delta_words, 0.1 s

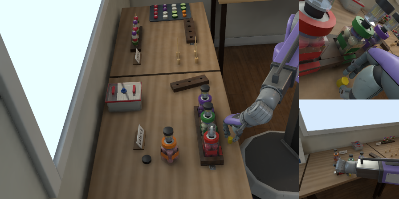R 247 1035 976, 0 100 0, -58 0 82, 22, tips 15 28 122, 24 64 123, 6 67 123, -8 32 78, -18 32 70. Base. Camera 1071, -5 64 77, 100 9 0

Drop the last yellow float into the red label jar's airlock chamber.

R down 6 close 15t500508500i500495499m500492500r500500500l500500500
